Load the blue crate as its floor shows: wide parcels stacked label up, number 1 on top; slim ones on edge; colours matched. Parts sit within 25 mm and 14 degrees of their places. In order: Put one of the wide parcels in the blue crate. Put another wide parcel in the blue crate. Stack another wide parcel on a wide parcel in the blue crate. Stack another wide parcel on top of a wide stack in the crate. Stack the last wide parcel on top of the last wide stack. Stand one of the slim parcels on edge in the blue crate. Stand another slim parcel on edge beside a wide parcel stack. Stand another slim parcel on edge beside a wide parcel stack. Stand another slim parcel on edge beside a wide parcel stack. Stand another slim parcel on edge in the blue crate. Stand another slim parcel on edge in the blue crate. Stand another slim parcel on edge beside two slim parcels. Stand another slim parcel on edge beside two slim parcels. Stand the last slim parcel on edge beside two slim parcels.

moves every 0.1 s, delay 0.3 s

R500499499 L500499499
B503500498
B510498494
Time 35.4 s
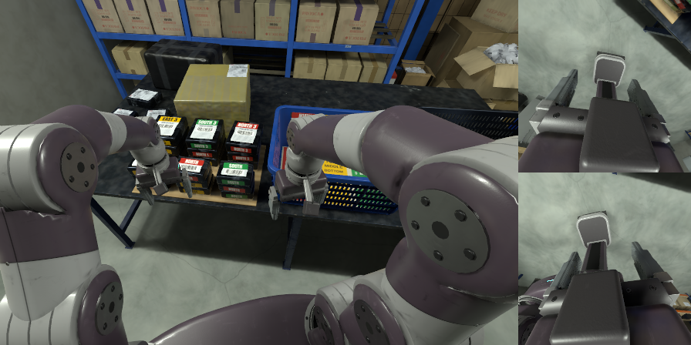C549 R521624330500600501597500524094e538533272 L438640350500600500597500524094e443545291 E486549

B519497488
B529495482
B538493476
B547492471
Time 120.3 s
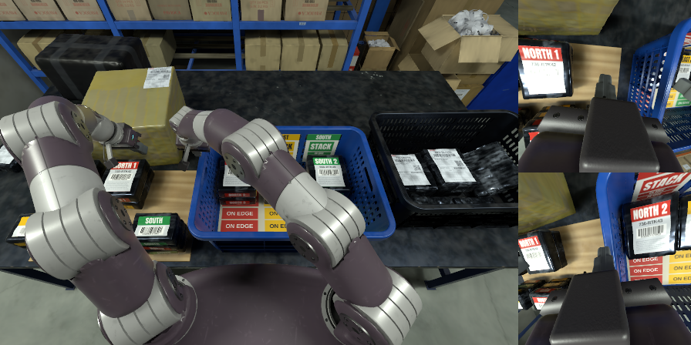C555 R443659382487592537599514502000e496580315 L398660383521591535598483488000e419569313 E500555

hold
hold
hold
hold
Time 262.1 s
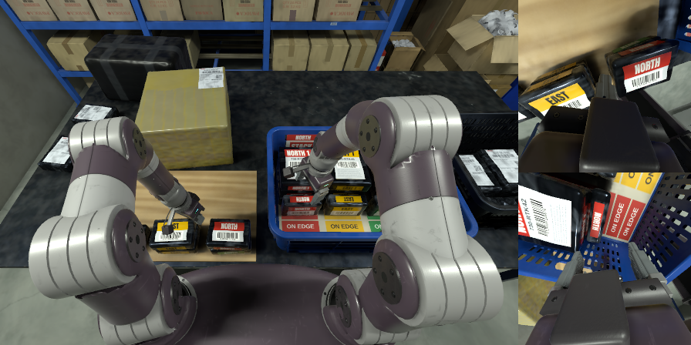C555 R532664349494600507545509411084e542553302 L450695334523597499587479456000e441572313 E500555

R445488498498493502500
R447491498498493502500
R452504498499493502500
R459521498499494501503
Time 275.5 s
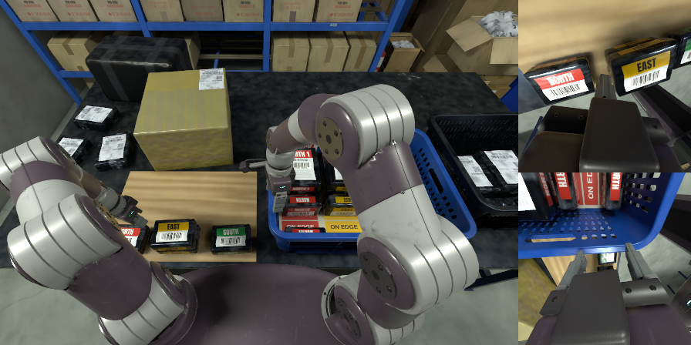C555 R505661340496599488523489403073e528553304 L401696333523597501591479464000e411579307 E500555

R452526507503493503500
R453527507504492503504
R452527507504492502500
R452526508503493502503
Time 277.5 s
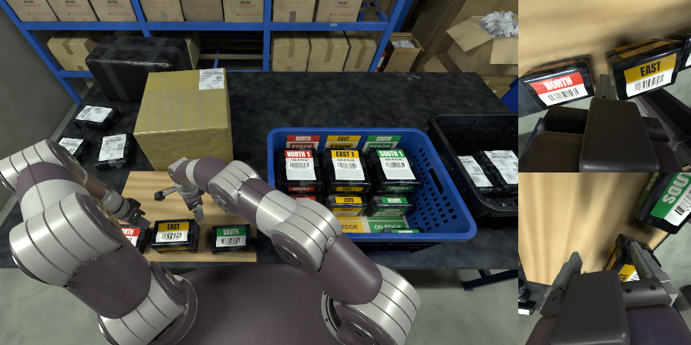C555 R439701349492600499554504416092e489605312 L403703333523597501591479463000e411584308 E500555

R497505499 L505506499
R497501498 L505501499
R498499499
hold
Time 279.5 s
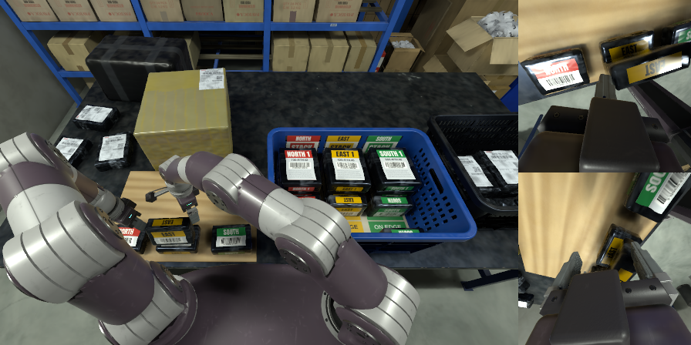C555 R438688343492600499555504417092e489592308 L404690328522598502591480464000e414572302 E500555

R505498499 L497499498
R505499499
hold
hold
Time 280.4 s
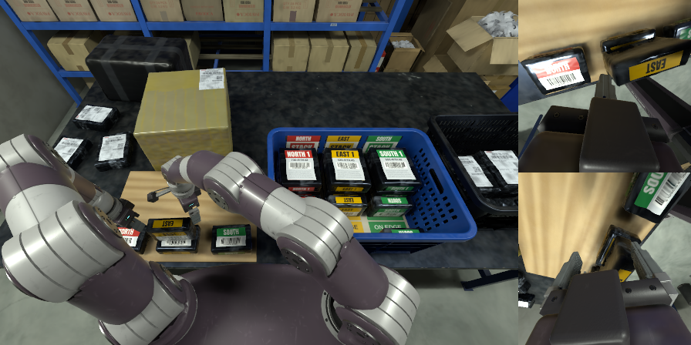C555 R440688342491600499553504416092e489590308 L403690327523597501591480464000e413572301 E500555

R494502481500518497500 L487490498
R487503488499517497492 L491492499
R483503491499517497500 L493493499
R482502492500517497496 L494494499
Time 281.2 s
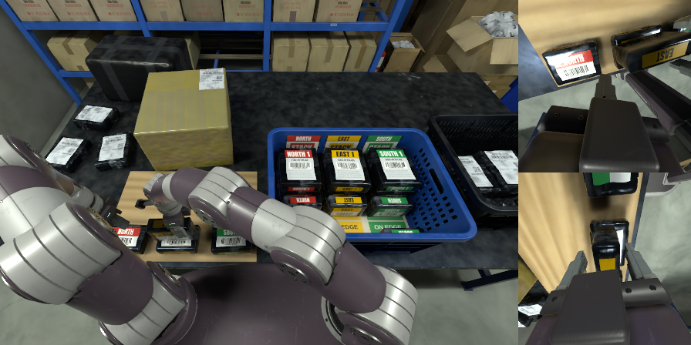C555 R433691330500600500509500400072e483595300 L393684326523597501591480464000e410570299 E500555

hold
R501499499500500500472
hold
hold
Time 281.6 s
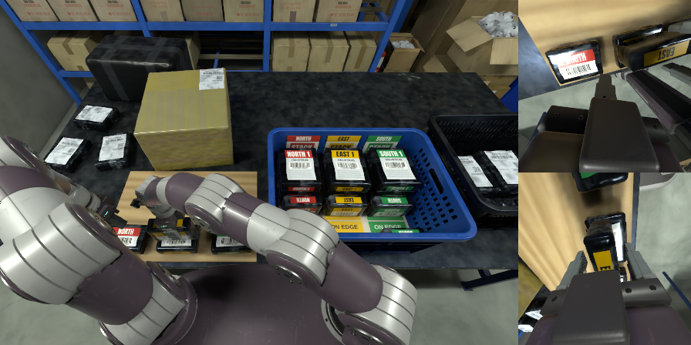C555 R431691329501600500503500400072e482596300 L392683327522597501591480464000e410570299 E500555

hold
hold
hold
hold
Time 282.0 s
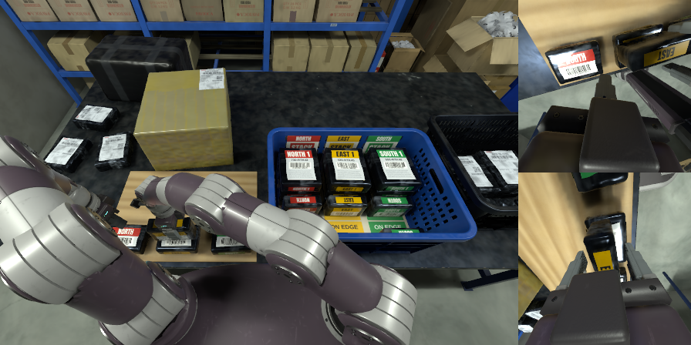C555 R431691329501600500503500400069e482596300 L392683327522597501591480464000e410570299 E500555

hold
R504484500504500500495
R510469501507500500500
R521460502511500501500
R534460502514500500500
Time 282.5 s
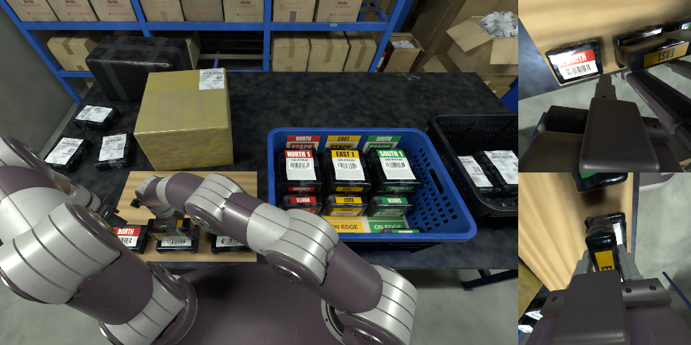C555 R432691329501600500503500400048e482594300 L392683327522597501591480464000e410570299 E500555

R543461502513500500500
R546465502509500499500
R547467501
R547468500
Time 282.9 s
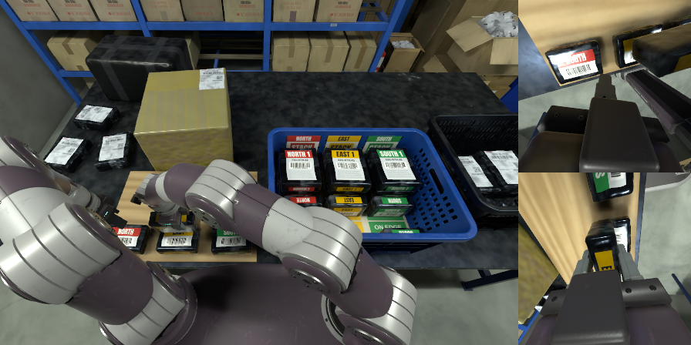C555 R442676330500598518503518402048e491572294 L392683327523597501591479464000e410570299 E500555

R548468499499501500500
R548468499498501500500
R548468499497500499500
R548469499497500499500
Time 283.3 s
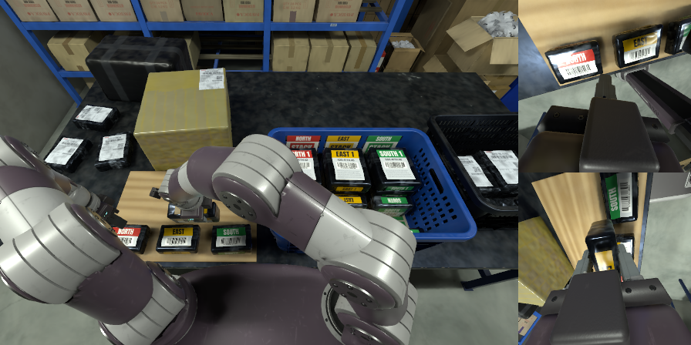C555 R461662331500597523503523403048e506557290 L392683327523597501591479464000e410570299 E500555

R549470498495501499500
R550472498493501499500
R551478497490500500500
R553483496488500500500
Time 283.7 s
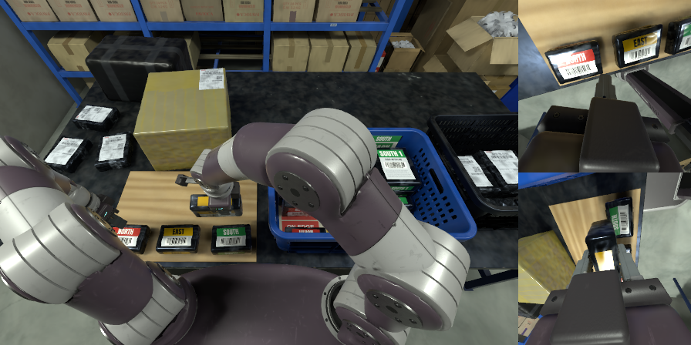C555 R481650331500598519502519402048e522545286 L391683327523597501591479464000e410570299 E500555

R555489496487501500500
R556493497488501499500
R556496497490500499500
R556498498492500500500
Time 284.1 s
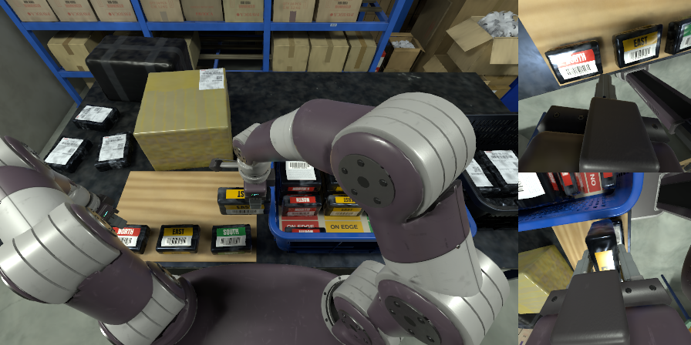C555 R502641330499600503502503400048e534540284 L391683327523597501591480464000e409570299 E500555

R556502498495501500500
R556507498497501499500
R554514498498500499500
R552520498498500499500
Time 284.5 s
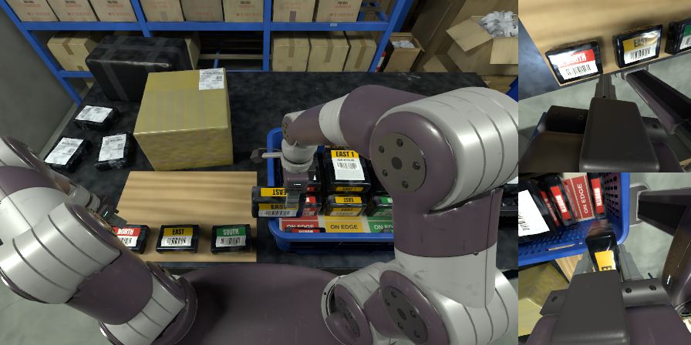C555 R526641330499599489501489401048e542539285 L391683327523597501591480464000e409570299 E500555

R550525499498500499500
R548529499
R546531499499500500500
R546531499
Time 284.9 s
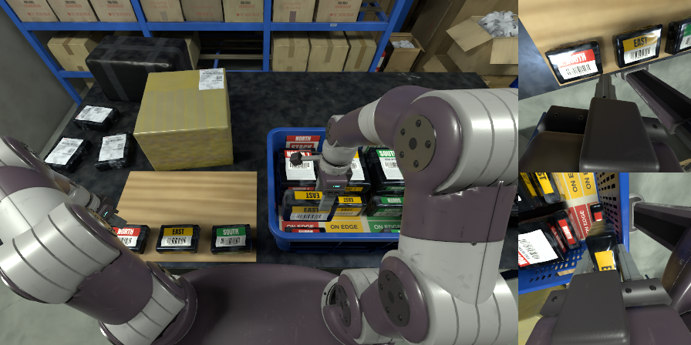C555 R548648330499599486500486401048e549542291 L391683327523597502591480464000e409570299 E500555

R546531499501500499500
R545532499502500499500
R541536499
R536540499
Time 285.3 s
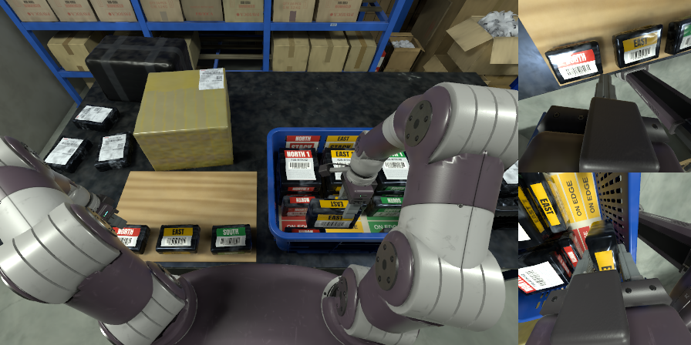C555 R567661330499599484500484401048e559550301 L391683327522597501591480464000e409570299 E500555

R529545499499500500500
R523545499497500500500
R516538498497500499500
R510528498498500499500
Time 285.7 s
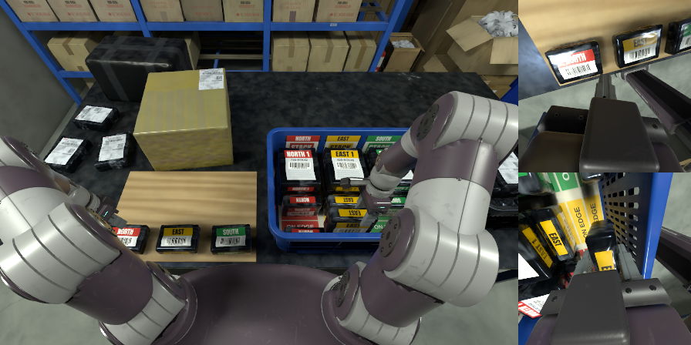C555 R583678330499599485500485401048e571562310 L391683327522597501591480464000e409570299 E500555

R505514498
hold
hold
hold
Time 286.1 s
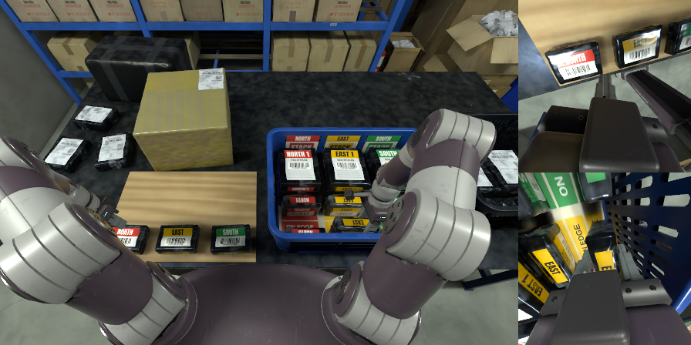C555 R589692330500598481500481402048e576572315 L391683326522597501591480464000e409570298 E500555

R502505503
R504512506
R504516503
R502516499
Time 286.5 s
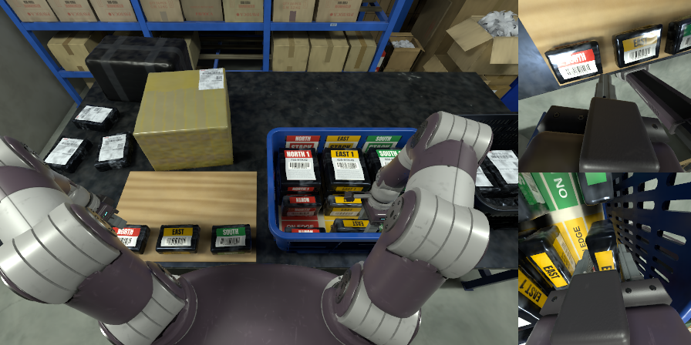C555 R590693330500598481499481402048e577574316 L391683326522597502591480464000e409570299 E500555

R500514496
R500512496
R500508496
R500504498500500501510
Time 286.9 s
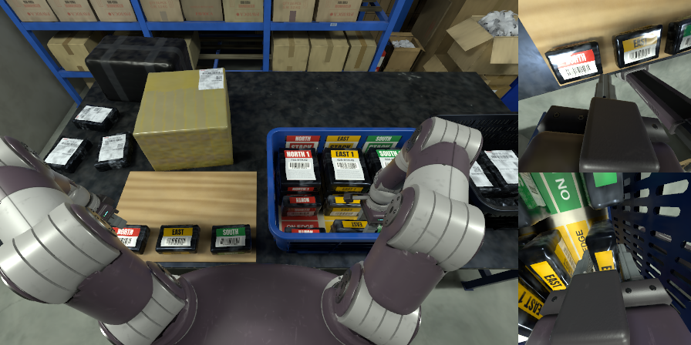C555 R591700331500598481499481402048e578580318 L391683326522597501591480464000e409570298 E500555

R500502499500500501505
R500501499
hold
hold
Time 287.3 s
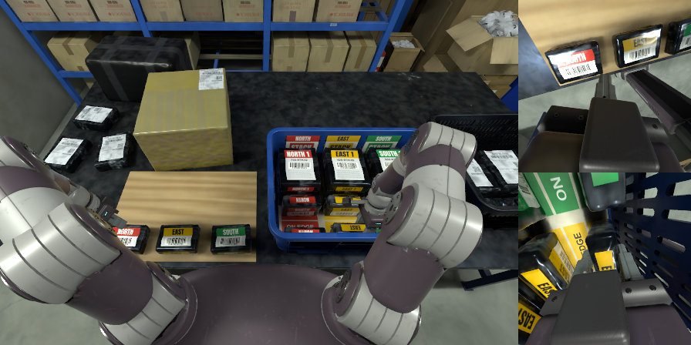C555 R591704330499598481500481402058e579583319 L391683326522597502591480464000e409570299 E500555

hold
hold
R500486502 L513505500500499500500
R498474504500499500504 L526510502500498500500
R484470506501497500500 L536514503500498500500
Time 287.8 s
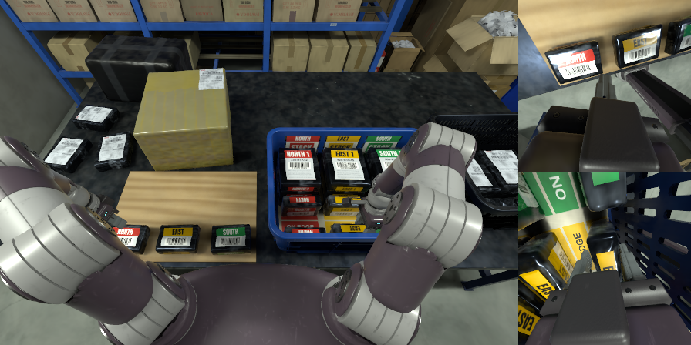C555 R591704330499598481500481402053e579583319 L391683326522597501591480464000e409570298 E500555

R468472508502495501504 L543517503499497500500
R456473508502493502500 L546519503499497500500
R451473508503492503505 L546519503500497500500
R449474508503492503500 L546518503500497499500
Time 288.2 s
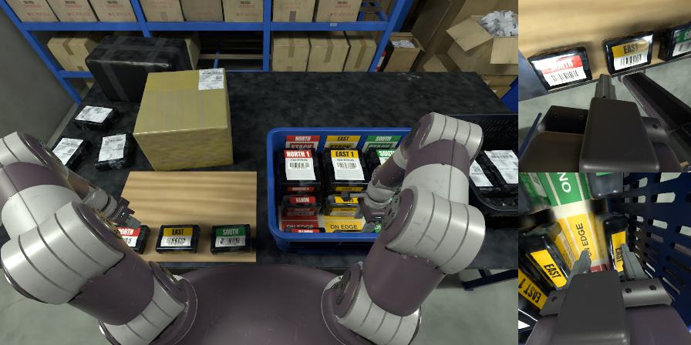C555 R584693333500598483504483402061e572573317 L405689328522598501592480467000e414571302 E500555

R449474508503492503504 L546518503500497499500
R449474509503492503500 L547518504500497499500
R449473509503492503505 L547518504500497499500
R449473509503492503500 L546518504500497499500
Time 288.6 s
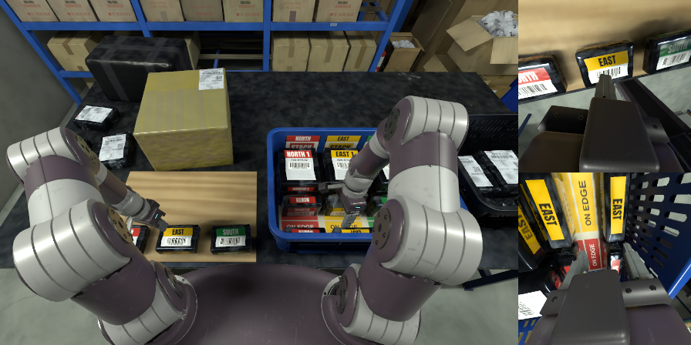C555 R562682337499599487516487402070e557562314 L425697329522598501593479471000e424575308 E500555

R449474509502492503504 L543517504500497500500
R449474509502492503500 L535513503500497499500
R448475509503491503505 L525508502
R446478509503491503500 L513503501
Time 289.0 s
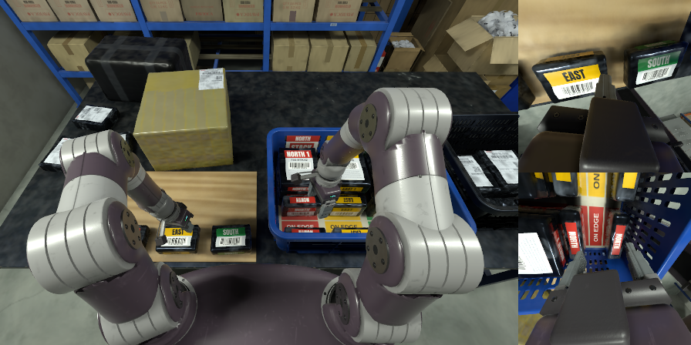C555 R541670341498600491528492404079e544555309 L444705331522598501595479475000e436581313 E500555

R445482509503491503505
R444487510503491504500
R443492510504491504504
R447503509503492503500
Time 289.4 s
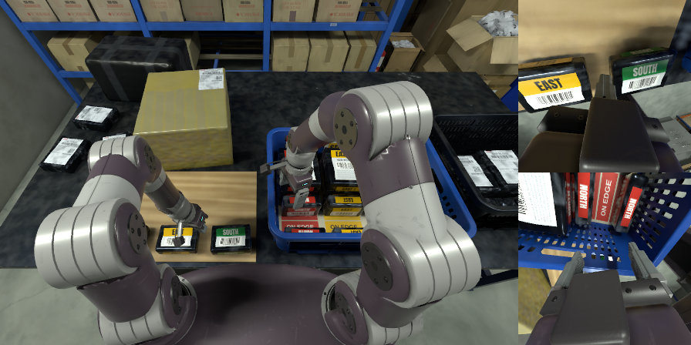C555 R518661345496600495540497409089e534552305 L451708332522597501595478477000e441584314 E500555

R454516508503493503500
R470534505502495502500
R484549502501497502500
R492556500 L501500499
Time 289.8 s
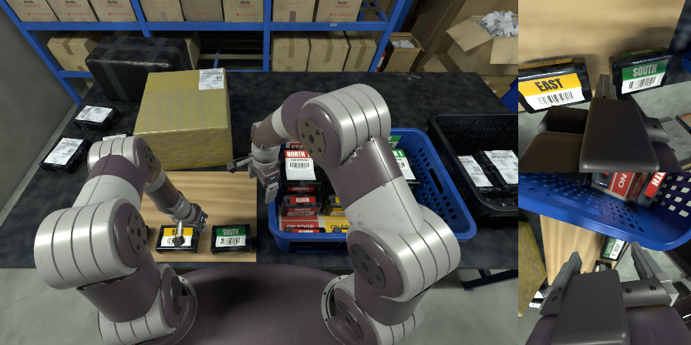C555 R496662349493600498551502414093e523556307 L451708332523597501595478477000e441584313 E500555

R495557500501499501500
R497558499
R498555499
R499546499
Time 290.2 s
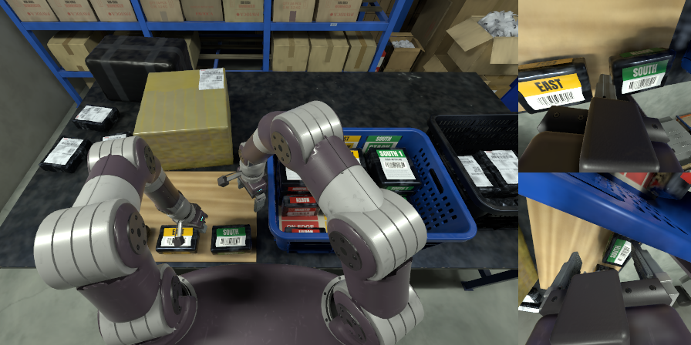C555 R491685350492600498554503416093e516571316 L451708332523597501595478477000e441584313 E500555

R501533499
R501517499
R501505499501500501500
R501500499
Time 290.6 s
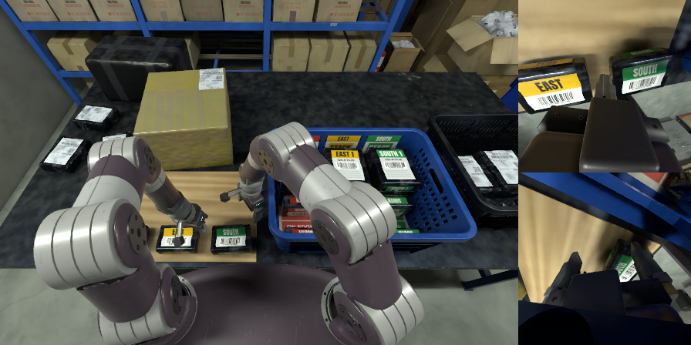C555 R490704350492600499554503416093e512587321 L451708331523597501595478477000e441584313 E500555

hold
R501501499 L501500499
R499509498e494507505 L503508499500500501500
R497518496e491513508 L504518499
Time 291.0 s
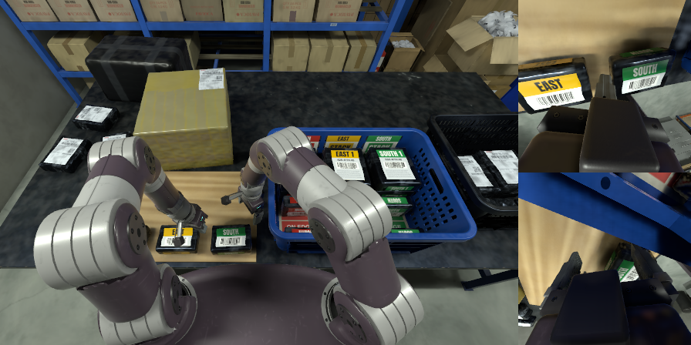C555 R490706350492600499554504416093e512588322 L451708332523597501595478477000e441584313 E500555

R497523497501500500500 L503523499
R498524498 L502523499
R498518499 L502517500
R498513498 L504512499
